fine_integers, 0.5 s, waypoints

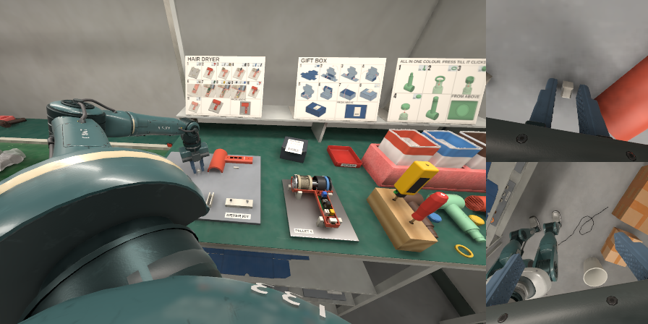R 281 -308 374, 0 0 -100, 0 -100 0, 110. L 317 603 31, 0 0 -100, 95 -30 0, 25. Base. Head 47 39. Camera 88 63 521, 53 57 -63, 73 -68 0
28102,-30752,37413,31415,-8,4,11000,31731,60329,3137,25368,18515,-46,2498,0,0,0,8192,6812

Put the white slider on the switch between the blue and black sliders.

28096,-30754,37413,31416,-8,5,11000,31740,60320,3172,25359,18707,-113,0,-8,0,0,8182,6812
